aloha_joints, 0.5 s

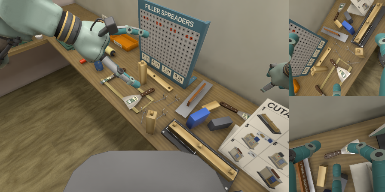R joints 48 72 -42 107 85 -109 -118, 505 -541 260, 39 -37 -84, -91 -5 -40, 53, tips 0 -42 147, 27 16 147, -27 16 147. L joints 78 40 -48 128 -114 90 -111, 423 38 440, 22 -71 -67, -97 -20 -10, 142, tips 0 82 147, 71 -41 147, -71 -41 147. Torso joints 460. Base. Head 0 52. Camera 101 -1 689, 62 0 -79, 0 -100 0
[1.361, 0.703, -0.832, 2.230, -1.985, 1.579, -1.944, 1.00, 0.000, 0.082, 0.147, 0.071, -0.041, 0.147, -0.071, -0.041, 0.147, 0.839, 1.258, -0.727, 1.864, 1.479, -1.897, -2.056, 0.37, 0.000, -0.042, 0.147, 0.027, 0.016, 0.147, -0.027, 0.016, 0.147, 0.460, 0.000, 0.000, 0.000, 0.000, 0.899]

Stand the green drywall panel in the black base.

[1.361, 0.704, -0.832, 2.230, -1.985, 1.579, -1.944, 1.00, 0.000, 0.082, 0.147, 0.071, -0.041, 0.147, -0.071, -0.041, 0.147, 0.948, 1.276, -0.813, 1.579, 1.665, -2.254, -1.936, 0.22, 0.000, -0.029, 0.147, 0.023, 0.014, 0.147, -0.023, 0.014, 0.147, 0.460, 0.000, 0.000, 0.000, -0.001, 0.899]
